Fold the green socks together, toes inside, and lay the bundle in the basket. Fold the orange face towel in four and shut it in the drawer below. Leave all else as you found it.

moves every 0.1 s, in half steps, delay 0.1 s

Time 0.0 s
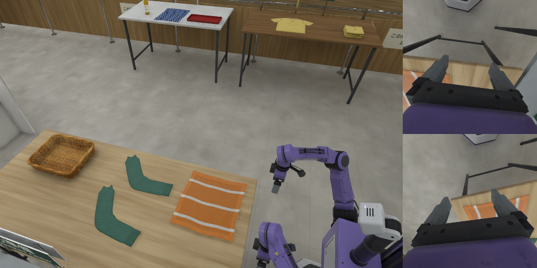C544 R586763427500600500465500406094e659743447 L556776345500600500465500406094e589746272

hold
R500498500 L500498500
R500492500e500494500 L500492500e500494500
R500486500e500486500 L500486500e500486500
R500476500e501476501 L500476500e500476500
R501468499e501468501 L500468500e500468500
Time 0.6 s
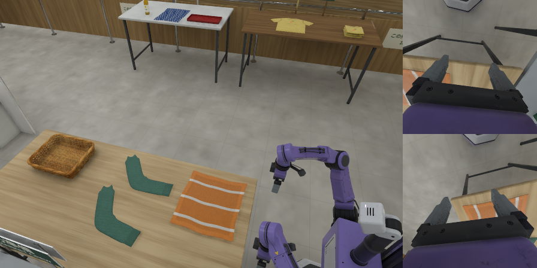C544 R586761427500600500465500406094e659742447 L556775345500600500465500406094e589745272

R501460499e501460501 L500460500e500460500
R500454500e500454500 L500454500e500454500
R500446500e500448497 L500446500e501448501
R500438500e499444493 L500438500e504444504
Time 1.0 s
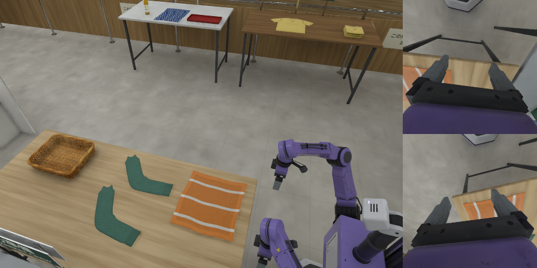C544 R586754427500600500465500406094e659736447 L556768345500600500465500406094e589738272

R500438500e499444493 L500438500e503444503
R500442500e499446496 L501442499e501446501
R500448500e500448500 L501448499e500448500
R500450500e500448500 L500450500e500448500
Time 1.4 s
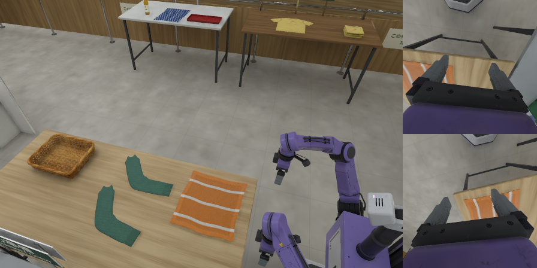C544 R586744427500600500465500406094e659726446 L556757345500600500465500406094e590729273

R500450500e500448500 L500450500e500448500
R500448500e500448500 L500448500e500448500
R500446500e500448500 L500446500e500448500
R500448500e501448501 L500448500e500448500
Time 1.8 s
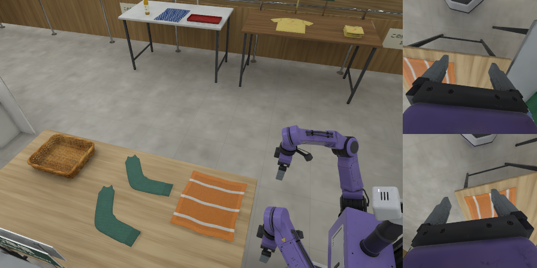C544 R586735427500600500465500406094e659717446 L556748345500600500465500406094e590720273

R500448500e500448500 L500448500e500448500
R500450500e501448501 L500450500e500448500
R500446500e500448500 L500446500e500448500
R500448500e500448500 L500448500e500448500
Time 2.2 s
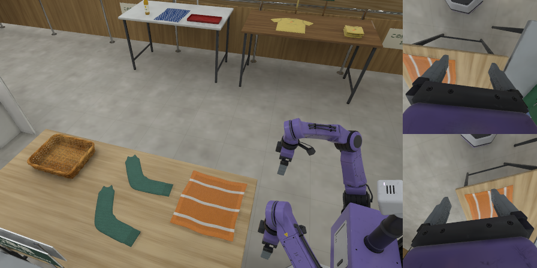C544 R585726427500600500465500406094e659708446 L556739345500600500465500406094e590711273

R500448500e500448500 L503448500e500448500
R500450500e501448501 L503450500e499448499
R500446500e501446501 L500446500e500446500
R500444500e500446500 L500444500e500446500
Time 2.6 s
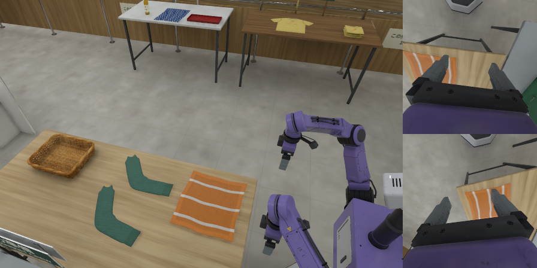C544 R585717427500600500465500406094e659699446 L556730345500600500465500406094e590701273

R500446500e500446500 L500444500e500446500
R501448499e501448501 L500448500e500448500
R501448499e500448500 L500448500e500448500
R500448500e500448500 L500450500e500448500
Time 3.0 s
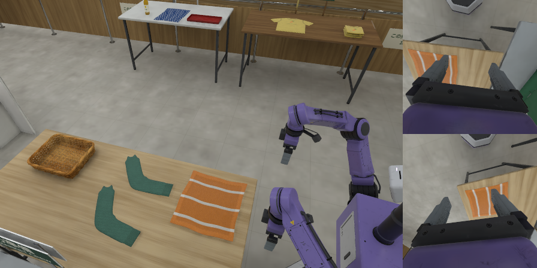C544 R586707427500600500465500406094e659689446 L556721345500600500465500406094e590692273

R500446500e500448500 L500446500e500448500
R500448500e501448501 L500448500e500448500
R500448500e500448500 L500448500e500448500
R500448500e500448500 L500448500e500448500
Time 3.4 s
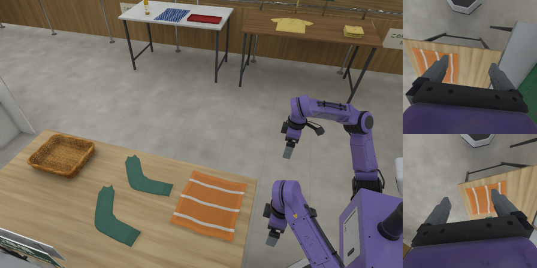C544 R586698427500600500465500406094e659680446 L556712345500600500465500406094e590683273

R500448500e500448500 L500448500e500448500
R500448500e501448501 L500448500e500448500
R500448500e500448500 L501448499e500448500
R501450501e501448501 L501450499e500448500
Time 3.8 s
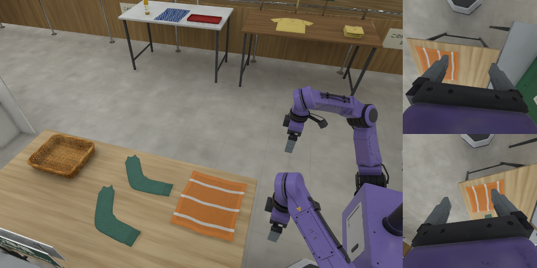C544 R585689427500600500465500406094e659671446 L556703345500600500465500406094e590674273

R501450501e501450501 L500450500e500448500
R500448500e500448500 L500448500e500448500
R500448500e500448500 L500448500e500448500
R500446500e500448500 L500446500e500448500
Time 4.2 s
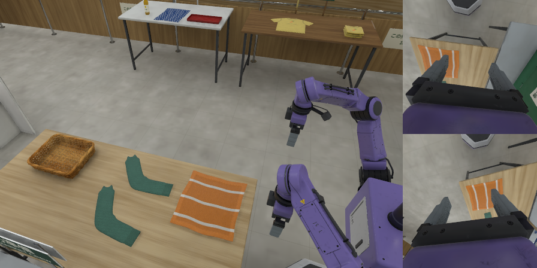C544 R586680427500600500465500406094e659662446 L556694345500600500465500406094e590665273

R501448499e500448500 L500448500e500448500
R501452499e500450503 L500452500e499450499
R500460500e500454508 L500460500e496454496
R500468500e500462508 L500468500e495462494
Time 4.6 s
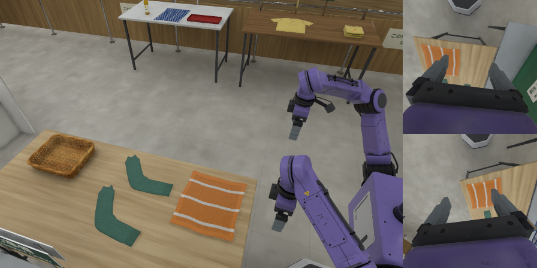C544 R586672427500600500465500406094e659653446 L556685345500600500465500406094e590656273

R500478500e500474506 L500476500e497474497
R500486500e501484501 L500486500e499484499
hold
R500496500
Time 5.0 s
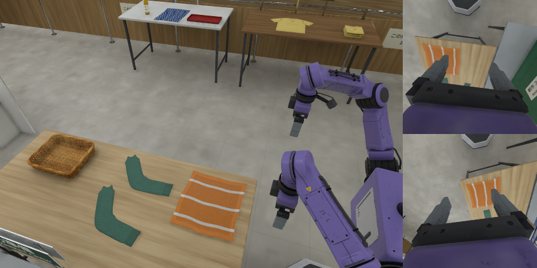C544 R586668427500600500465500406094e659648447 L556681345500600500465500406094e589651272

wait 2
B500500499
B502500494
B504500487
B506500480
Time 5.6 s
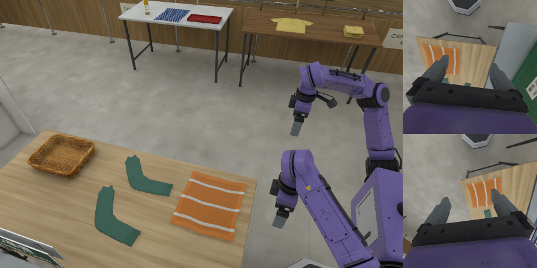C544 R586668428500600500464500407094e659648447 L556681346500600500464500407094e588650272

L498500504 B508500473
B511500466
R500500503 B513500459
L500500503 B515499453
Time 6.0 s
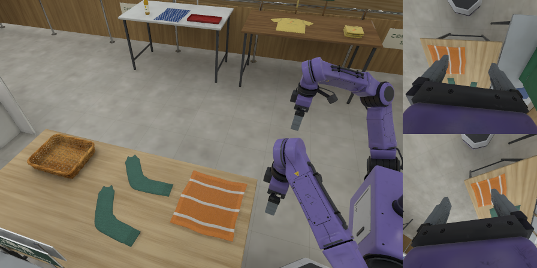C544 R590668436500600500456500410094e664648449 L553681358500600500456500410094e580650280

B516499447
R503500503 B518499443
B519499438
B521499433
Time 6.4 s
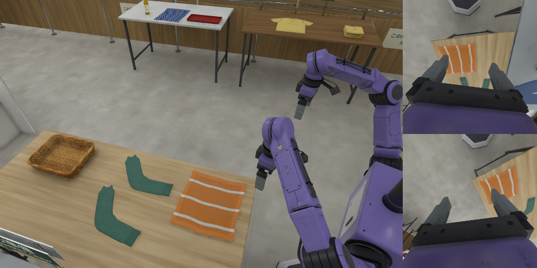C544 R600668451500600500442500419094e675648452 L550681380500600500442500419094e565650298

B522498428
B524498424
L501498504 B524498422
B525498421
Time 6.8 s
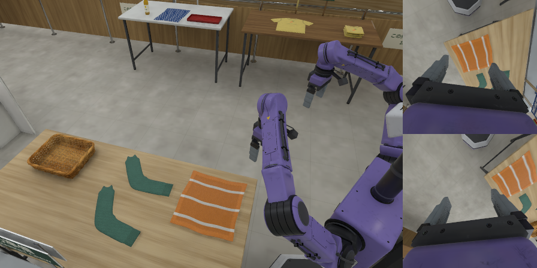C544 R617668469500600500425500433094e690648453 L553681410500600500425500434094e550650326

B526498418
R503498500 B526498417
B526498416
L501500499 B526498416
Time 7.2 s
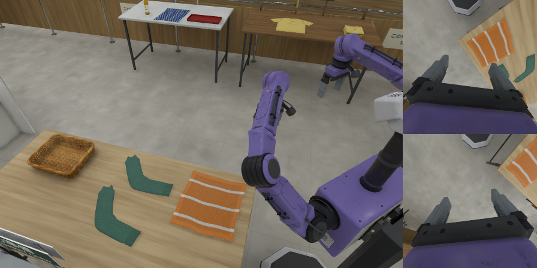C544 R640668483500600500411500454094e706648450 L563681442500600500411500454094e539650361

B527498416
B526498417
R501500499 B525498419
B524498421
